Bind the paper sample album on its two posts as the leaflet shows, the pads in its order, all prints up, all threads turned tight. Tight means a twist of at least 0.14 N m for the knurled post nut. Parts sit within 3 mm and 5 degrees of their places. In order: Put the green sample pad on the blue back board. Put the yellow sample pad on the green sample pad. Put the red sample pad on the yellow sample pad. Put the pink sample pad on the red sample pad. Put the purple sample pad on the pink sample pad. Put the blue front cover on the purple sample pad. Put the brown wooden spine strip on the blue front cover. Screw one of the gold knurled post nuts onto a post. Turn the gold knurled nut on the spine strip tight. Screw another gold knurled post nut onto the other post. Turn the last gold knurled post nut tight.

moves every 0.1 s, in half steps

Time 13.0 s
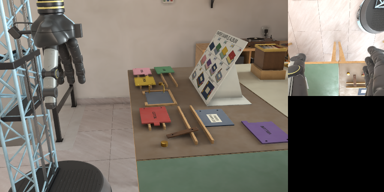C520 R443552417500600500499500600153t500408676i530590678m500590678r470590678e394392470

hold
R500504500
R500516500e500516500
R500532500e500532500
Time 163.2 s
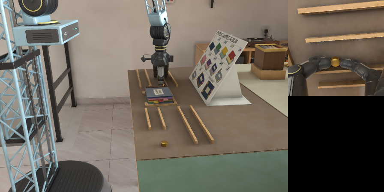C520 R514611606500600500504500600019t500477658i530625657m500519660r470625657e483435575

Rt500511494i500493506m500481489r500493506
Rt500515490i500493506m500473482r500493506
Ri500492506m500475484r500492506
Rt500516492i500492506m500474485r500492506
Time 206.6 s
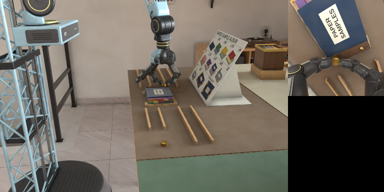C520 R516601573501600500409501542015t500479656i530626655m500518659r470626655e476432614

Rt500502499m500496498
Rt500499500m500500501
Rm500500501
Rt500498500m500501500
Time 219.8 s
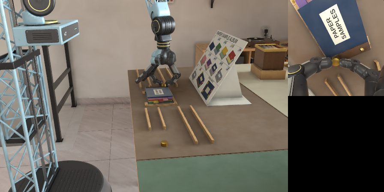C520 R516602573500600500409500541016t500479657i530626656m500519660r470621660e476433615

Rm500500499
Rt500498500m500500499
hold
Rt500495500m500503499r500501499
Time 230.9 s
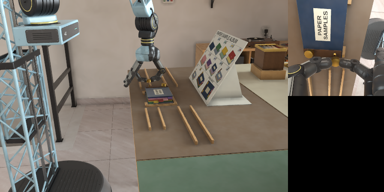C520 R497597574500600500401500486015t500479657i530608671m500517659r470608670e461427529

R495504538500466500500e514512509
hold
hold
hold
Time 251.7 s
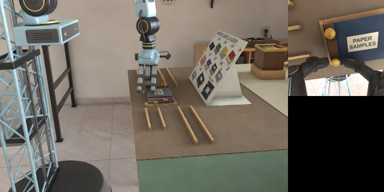C520 R499601571500600499497499400033t500471658i530625656m500527660r470625657e472420582

R502500500502380500500
R502500500502380501500
R502500500500380502500
R500500500500380500500
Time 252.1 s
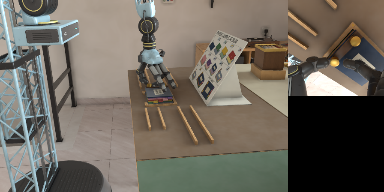C520 R499601571500600500575500434033t500471658i530625656m500527660r470625657e471420575

R499500502500380500500
R500500500500380500500
R500500500500380502500e495502454
R500500500500380502500
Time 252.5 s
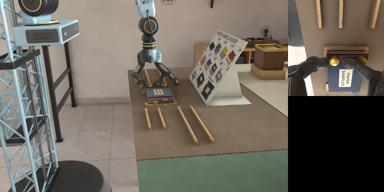C520 R499601571500600499599500515033t500471658i530625656m500527660r470625657e470420568

R500500498502380500500
R498500500502380500500
R498500500500380500500
R498500500500380500500
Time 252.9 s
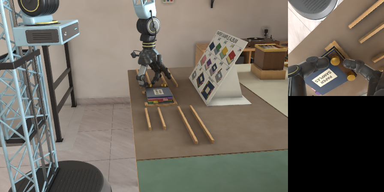C520 R499601571500600500552500585033t500471658i530625656m500527660r470625657e469421558

R498500500500380500500
R498500499500384502500
R500502500500390502500
R500502500502396500500
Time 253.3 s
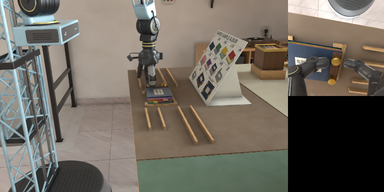C520 R499601571500600499471500596033t500471658i530625656m500527660r470625657e467423546

R500500500502400500500
R498500499502404500500
R500504498500406500500
R500504498500408500500
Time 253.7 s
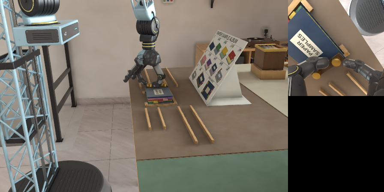C520 R499601570500600500416500554033t500471658i530625656m500527660r470625657e465427535

R500504500500408500500e493524452
R500504498502408500500
R500504498502410500500
R500504502502430500500
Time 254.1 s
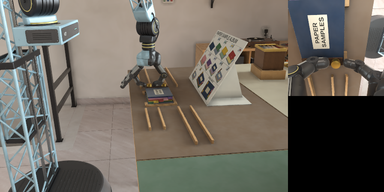C520 R498602569500600500400500492031t500473657i530625656m500527660r470625657e463431526

R501506506500464500500
R503504505
R503502503499500502500t500497502
hold
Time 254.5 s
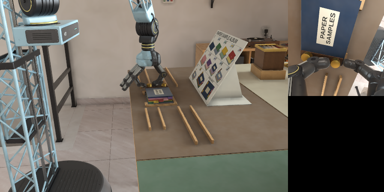C520 R498602570501600500403501475031t500473657i530625656m500527660r470625657e463432525

Rt500496502
hold
R502500501t500502501m500497500
R501498504t500504500m500495500
R501498504t500504500
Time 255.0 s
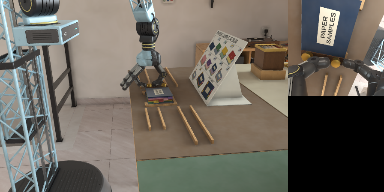C520 R498602570500600500403500475027t500474658i530625656m500525660r470625657e463432525

Rt500504500m500495500
R500500500500500500500m500495500
Rt500503500m500495500
Rt500498500m500499500
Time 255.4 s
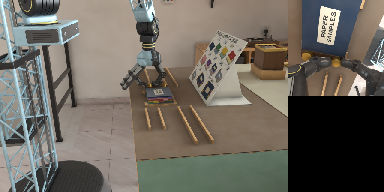C520 R498602571500600500403500475019t500478658i530625656m500520660r470625657e464432525

Rt500504497i500496503m500490495r500497503
Rt500511493i500493506m500481489r500493506
Rt500516491i500493506m500474484r500493506
Ri500492506m500476485r500492506
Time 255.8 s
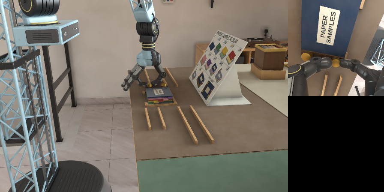C520 R498602571500600500403500475016t500479657i530619662m500518659r470619662e464432525

Ri500507494r500507494
hold
hold
hold
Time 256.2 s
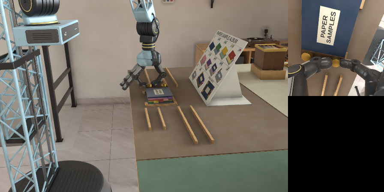C520 R498602571500600500403500475016t500479657i530626656m500518659r470626656e464432525

hold
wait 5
R500498500500536500500
R500498500500572500500
R500498502500590500500e507484531
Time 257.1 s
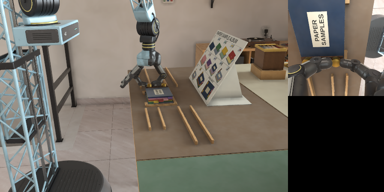C520 R498602571500600500400500508016t500479657i530626655m500518659r470626656e464431528

R500498502500592500500
R502500500500594500500
R502500501498594500500e509482545
R502500501498596500500
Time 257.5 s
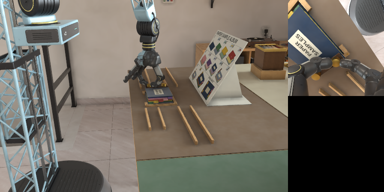C520 R498602571500600500427500568016t500479657i530626655m500518659r470626656e466428536

R502500500500598500500
R502500500500600498500
R502500500498604500500e510482559
R502500500498608500500
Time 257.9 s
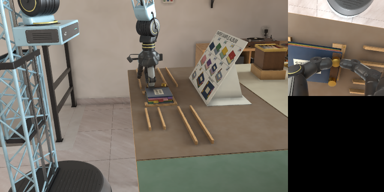C520 R499602571500600501492499600015t500479656i530626655m500518659r470626656e468424547

R502500500498612500500
R502498500498616500500
R500500500498620500500
R500500500498622500500
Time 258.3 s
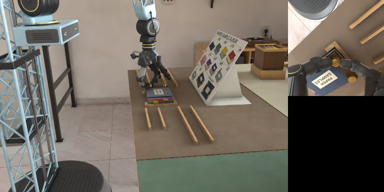C520 R499602571500600500569500572015t500479657i530626655m500518659r470626656e470422559

R500500502498622500500
R500500502500620500500
R500500500500620500500
R500500502500620500500
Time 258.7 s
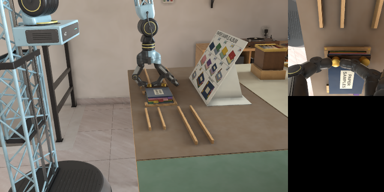C520 R498602571500600500600500493016t500479657i530626655m500518659r470626656e471421567

R500500502498620500500
R500498502498620500500
R500500502500620502500
R500500502500620500500
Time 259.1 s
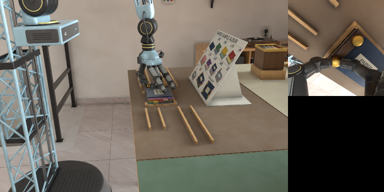C520 R498602571500600500559500420016t500479657i530626655m500518659r470626656e472421575

R500500502500620500500e502500526
R500500502500620500500
R500500502500620500500
R500500502500622500500
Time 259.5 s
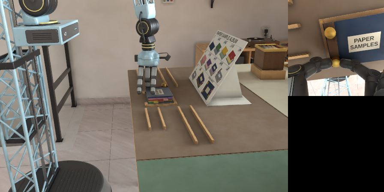C520 R498602571500600500477500403016t500479657i530626655m500518659r470626656e472421580

R501500504500622500500
R500500502500620500500
R500500502500620500500
R500500502500620500500
